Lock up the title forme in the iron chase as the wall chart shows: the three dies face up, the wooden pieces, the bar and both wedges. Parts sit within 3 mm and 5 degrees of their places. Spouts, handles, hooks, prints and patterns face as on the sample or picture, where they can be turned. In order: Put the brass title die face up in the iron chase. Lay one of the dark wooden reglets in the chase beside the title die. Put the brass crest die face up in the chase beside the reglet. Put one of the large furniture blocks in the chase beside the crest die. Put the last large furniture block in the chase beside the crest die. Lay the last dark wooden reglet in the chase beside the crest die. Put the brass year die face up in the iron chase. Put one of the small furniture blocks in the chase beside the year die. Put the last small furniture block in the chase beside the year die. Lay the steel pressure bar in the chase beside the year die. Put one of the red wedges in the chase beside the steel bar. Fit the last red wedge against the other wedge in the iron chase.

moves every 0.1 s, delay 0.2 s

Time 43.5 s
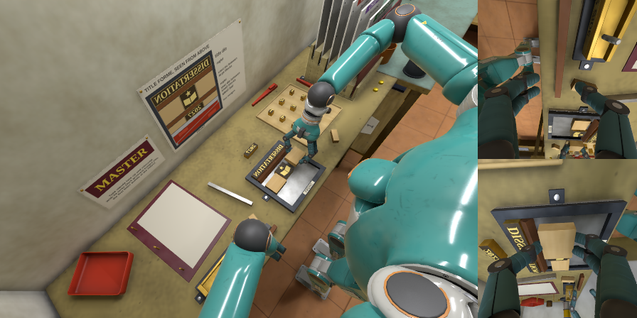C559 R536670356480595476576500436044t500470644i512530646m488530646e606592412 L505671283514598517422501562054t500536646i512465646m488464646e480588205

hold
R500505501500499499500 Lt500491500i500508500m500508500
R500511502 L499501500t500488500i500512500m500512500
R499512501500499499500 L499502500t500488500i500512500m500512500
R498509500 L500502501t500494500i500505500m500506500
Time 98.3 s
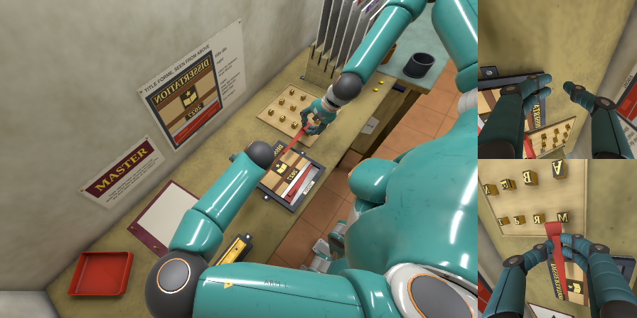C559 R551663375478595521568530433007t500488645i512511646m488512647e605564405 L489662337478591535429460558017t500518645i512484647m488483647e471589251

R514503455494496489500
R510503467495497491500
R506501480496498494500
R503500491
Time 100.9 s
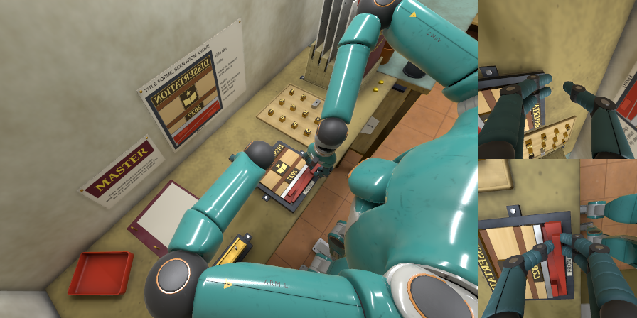C559 R550673341503600508573503432006t500488645i512511646m488512647e575571391 L489662337478591535429460558017t500518645i512484647m488483647e471589251

R502505501496500503500
hold
hold
hold
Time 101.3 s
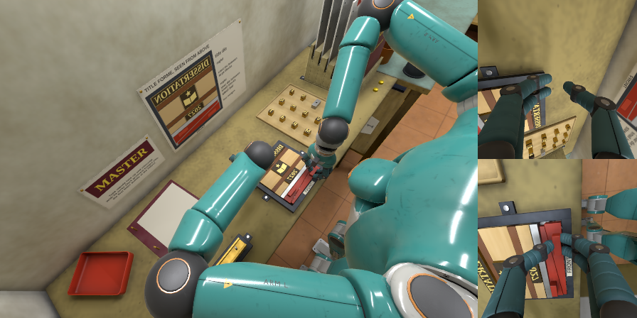C559 R551675341499600503573503432006t500488645i512510646m488512647e578573394 L489662337478591535429460558017t500518645i512484647m488483647e471589251

R500501500499500501500
R500502500
R500501500499500501500
hold
hold
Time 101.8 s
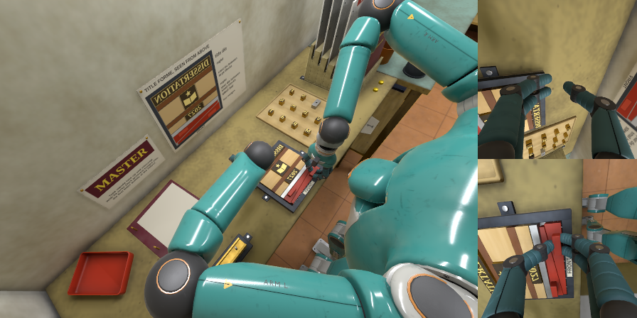C559 R551676341499600503573503432006t500488645i512511646m488512647e578573394 L489662337478591535429460558017t500518645i512484647m488483647e471589251

R500500500t500524487i500481490m500480490
Rt500508496i500493497m500493497
Rt500499500i500501500m500501500
Rt500498500i500502500m500502500
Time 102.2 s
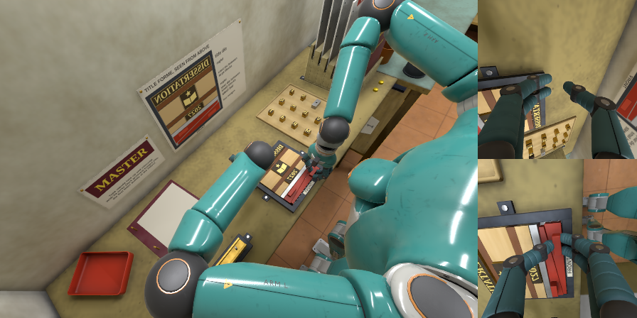C559 R550676341498600502573503432007t500487645i512511646m488512647e578573394 L489662337478591535429460558017t500518645i512484647m488483647e471589251

Rt500497500i500503500m500503500
Rt500497500
Ri500502500
Rt500498500i500501500m500501500
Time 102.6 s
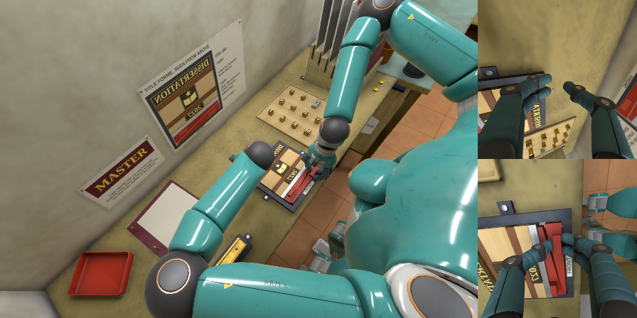C559 R550676341498600502573503432013t500484645i512514647m488515647e578573395 L489662337478591535429460558017t500518645i512484647m488483647e471589251

hold
R500498500
R500495500
R500491500t500501500i500501500
R500488501t500500501
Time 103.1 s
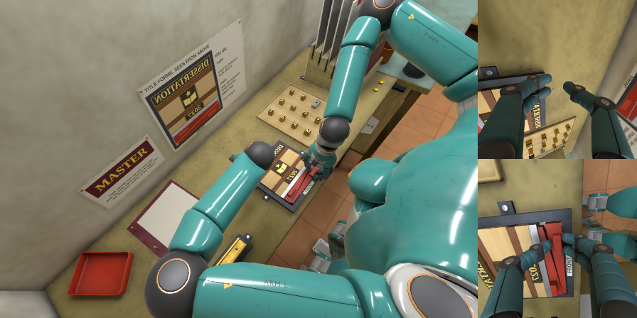C559 R550675341498600502573503432016t500482645i512515647m488516647e579573395 L489662337478591535429460558017t500518645i512484647m488483647e471589251

R499484508501500504500
R497481519503500509500i500501500
R495478535505500515500
R492476549507500518500
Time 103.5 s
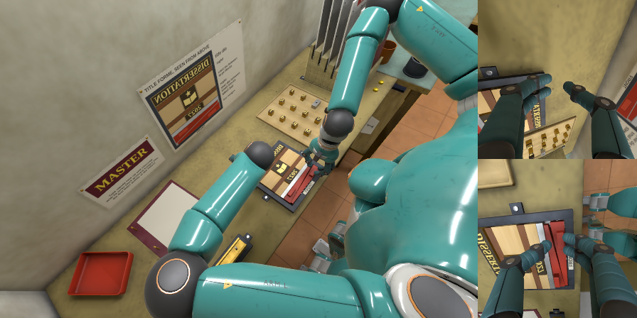C559 R550668345492600504573509432017t500482646i512516647m488516647e584568397 L489662337478591535429460558017t500518645i512484647m488483647e471589251

R491477557508500517500
R489480559507500513500e552490515
R489485555506500507500
R490488548505501503500
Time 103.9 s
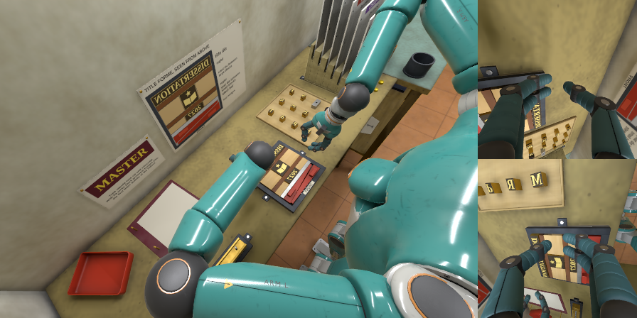C559 R546658369469594515568533434017t500482646i512517647m488516647e607562405 L489662337478591535429460558017t500518645i512484647m488483647e471589251

R493492534503501500500
R495496521
R498499509
R500500503
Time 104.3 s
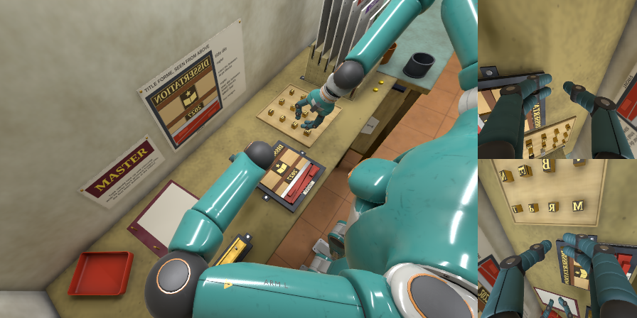C559 R543655385467593519567537435017t500482646i512517647m488516647e616561406 L489662337478591535429460558017t500518645i512484647m488483647e471589251

R500500500
hold
hold
hold
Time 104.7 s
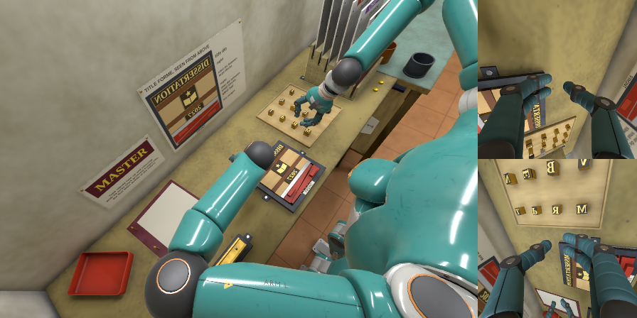C559 R543655385467593519567537435017t500482646i512517647m488516647e617561406 L489662337478591535429460558017t500518645i512484647m488483647e471589251

hold
hold
hold
hold
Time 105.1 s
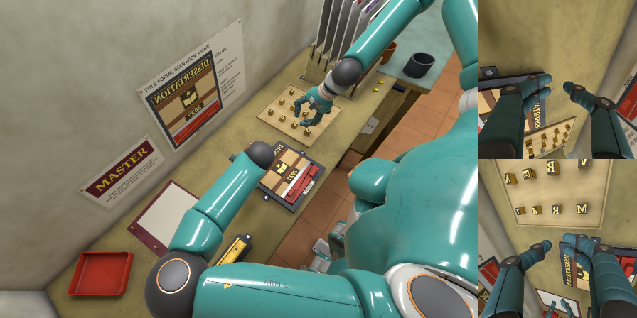C559 R543655385467593519567537435017t500482646i512517647m488516647e616561406 L489662337478591535429460558017t500518645i512484647m488483647e471589251

done
